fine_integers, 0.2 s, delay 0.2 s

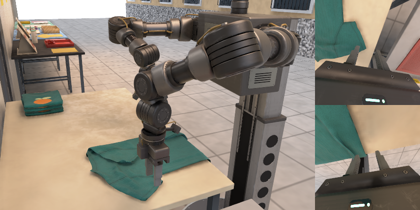R 313 -118 83, -28 -3 -96, 11 -99 0, 46. L 493 295 82, 0 0 -100, -11 99 0, 47. Base. Camera 721 957 583, -32 -88 -36, -94 33 1
31286,-11763,8281,30950,1740,-4364,4631,49282,29491,8233,1784,-31361,-18,4654,0,0,0

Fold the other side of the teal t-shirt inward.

31230,-11526,8286,30935,1746,-4358,4631,49218,29794,8237,1795,-31365,25,4654,4,0,1222
